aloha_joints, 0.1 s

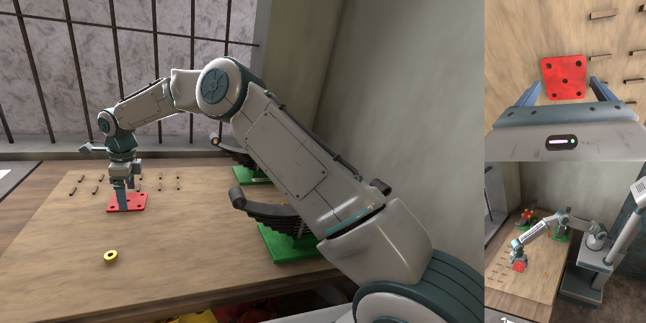R joints -26 59 22 62 -21 63 -40, 591 399 40, 0 0 -100, 100 -3 0, 98. Torso joints 495. Base. Camera -32 256 462, 86 -27 -44, -25 -96 11
[-0.456, 1.029, 0.386, 1.078, -0.367, 1.097, -0.706, 0.89, 0.495, 0.000, 0.000, 0.000]

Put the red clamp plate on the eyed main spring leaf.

[-0.456, 1.042, 0.382, 1.086, -0.370, 1.079, -0.705, 0.89, 0.495, 0.000, 0.000, 0.000]
